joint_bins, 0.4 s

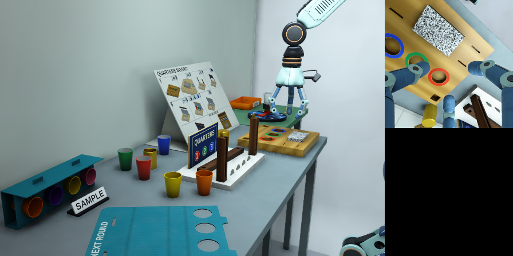R joints -12 6 121 -1 43 -82, 357 85 124, -1 2 -100, -7 100 2, 59, tips 0 -37 147, 32 19 147, -32 19 146. Torso joints 209. Base. Camera 139 1307 398, 40 -88 -26, -91 -42 1

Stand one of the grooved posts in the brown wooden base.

96 143 77 117 166 123 105 128 128 128 128 128 128 128 128 128 128 128 128 128
